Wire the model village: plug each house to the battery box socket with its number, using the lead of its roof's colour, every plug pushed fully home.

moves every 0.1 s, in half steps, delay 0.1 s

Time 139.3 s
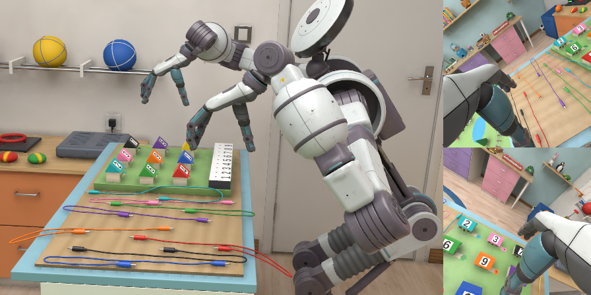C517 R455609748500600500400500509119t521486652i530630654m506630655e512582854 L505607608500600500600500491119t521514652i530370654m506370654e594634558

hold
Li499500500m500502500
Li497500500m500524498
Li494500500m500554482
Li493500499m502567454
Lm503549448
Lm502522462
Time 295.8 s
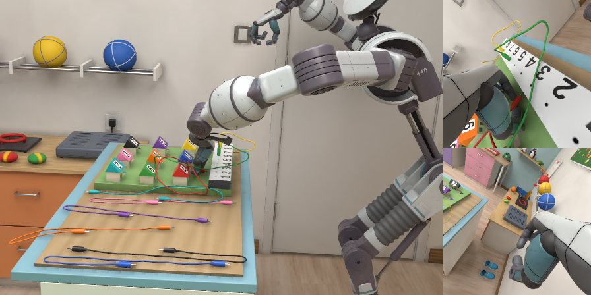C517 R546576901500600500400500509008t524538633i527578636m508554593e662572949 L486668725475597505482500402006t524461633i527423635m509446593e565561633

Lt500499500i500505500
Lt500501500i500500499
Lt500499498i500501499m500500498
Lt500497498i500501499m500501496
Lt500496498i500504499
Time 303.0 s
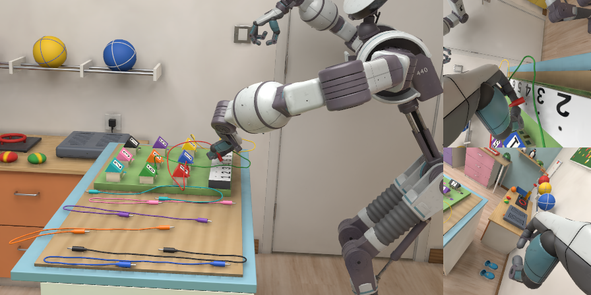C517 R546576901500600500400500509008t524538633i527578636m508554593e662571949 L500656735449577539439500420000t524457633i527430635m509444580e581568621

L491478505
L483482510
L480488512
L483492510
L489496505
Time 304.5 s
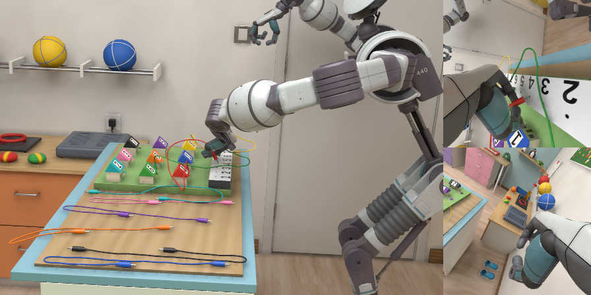C517 R546576901500600500400500509008t524538633i527578636m508554593e662571949 L496656737449577539439500421000t524457633i527430635m509444580e577568624

L499508506
L502508500
L504504496
L505502495
L505498495
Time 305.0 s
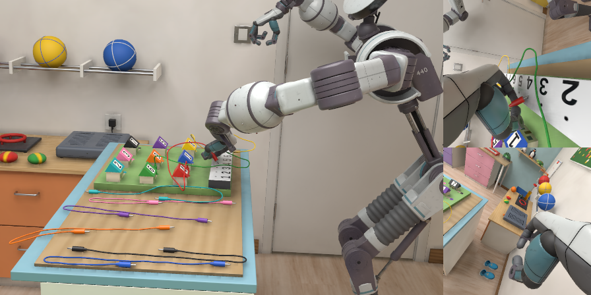C517 R546576901500600500400500509008t524538633i527578636m508554593e662571949 L496657737449577539439500420000t524457633i527430635m509444580e577568624

L506498497
L509496495
L511498495
L511498493
L511498495
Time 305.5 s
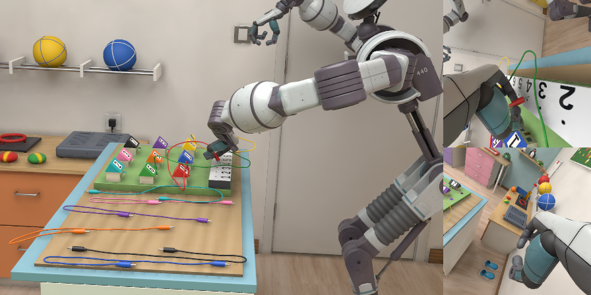C517 R546576901500600500400500509008t524538633i527578636m508554593e662571949 L498656736449577539439500420000t524457633i527430635m509444580e579568622

L511498493
L511500493
hold
hold
hold
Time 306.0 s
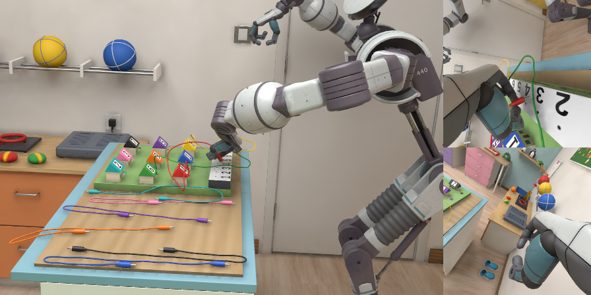C517 R546576901500600500400500509008t524538633i527578636m508554593e662571949 L500656735449577539439500420000t524457633i527430635m509444580e581568621

L498486504
L491474505
L483472510
L479484512
L483492510
hold
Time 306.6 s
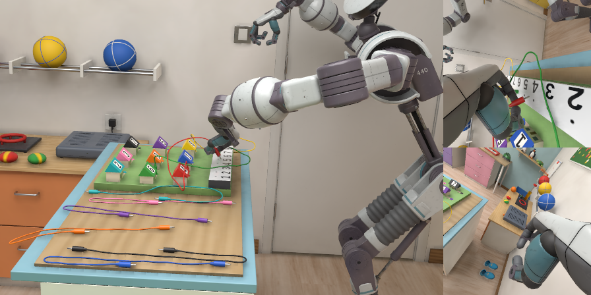C517 R546576901500600500400500509008t524538633i527578636m508554593e662571949 L497652737449577539439500420000t524457633i527430635m509444580e578566623

hold
L502500498500500502500
hold
L500500500
hold
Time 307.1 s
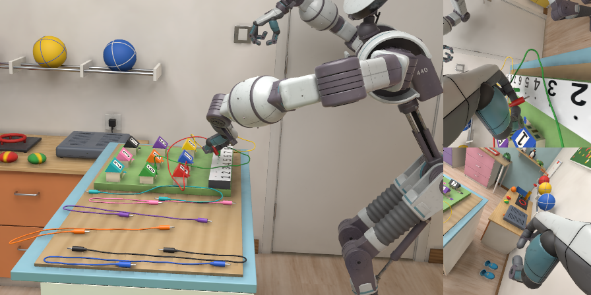C517 R546576901500600500400500509008t524538633i527578636m508554593e662571949 L497651737449576539439500420000t524457633i527430635m509444580e578566623

L498506500
L496518498
L494524499
L493522505
L495514509
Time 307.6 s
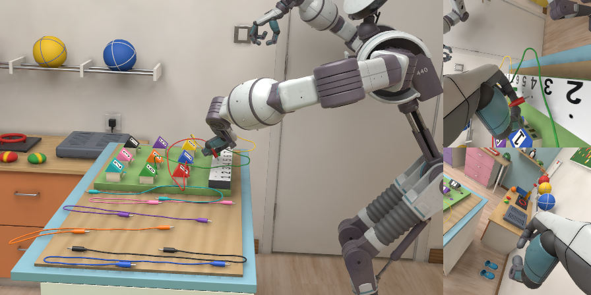C517 R546576901500600500400500509008t524538633i527578636m508554593e662571949 L496655737449577539439500421000t524457633i527430635m509444580e577568624

L497510510
L499506508
L502508502
L504506498
L504504496
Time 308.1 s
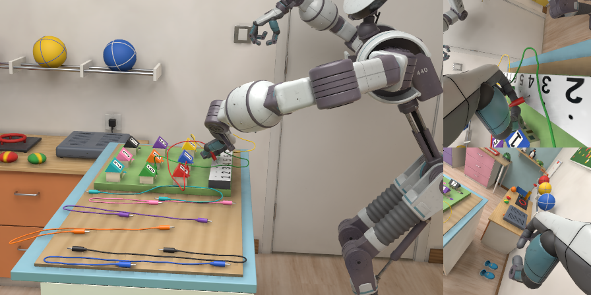C517 R546576901500600500400500509008t524538633i527578636m508554593e662571949 L495657738449576539439500420000t524457633i527430635m509444580e576569624

L504500496t501496499i501504498
L505500495t501495499i501505498
L507498495t501495498m500500499
L509496493t500498499
L511496493
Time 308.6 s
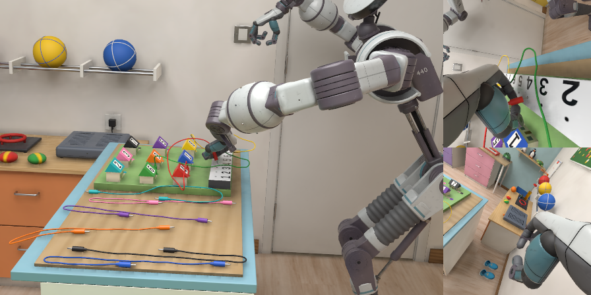C517 R546576901500600500400500509008t524538633i527578636m508554593e662571949 L496657737449576539439500420000t524454632i528433635m509444579e577568623

L511496491t500498499m500500501
L511496491t501496499i501504498
L511498491m500500501
L509498491t501496499i501504499m500500499
L509498491t500499500i500501500
